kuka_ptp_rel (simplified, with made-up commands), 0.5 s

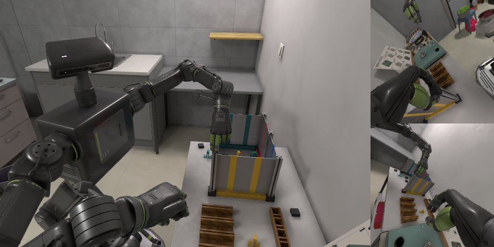R joints 66 67 -37 105 119 -74 -31, 434 -226 337, 12 32 -94, 33 88 34, 17, tips 15 31 124, 24 63 125, 6 63 125, -10 40 66, -21 40 59. L joints 117 61 -108 108 125 -60 -36, 429 187 258, 0 0 -100, -24 97 0, 24, tips 15 -27 124, 23 -66 125, 7 -65 125, -10 -42 56, -22 -42 51. Torso joints 391. Base. Camera 605 -554 793, -33 80 -50, 93 37 0

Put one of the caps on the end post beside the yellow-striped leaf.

R: PTP_REL {A1 -0.58, A2 -0.51, A3 1.20, A4 -0.13, A5 -0.45, A6 -0.69, A7 0.39}
R: GRIP(17.6)
L: PTP_REL {A1 -0.73, A2 0.23, A3 0.77, A4 1.22, A5 -1.96, A6 1.56, A7 0.42}
L: GRIP(8.8)
SET_torso({t1 -1.4})
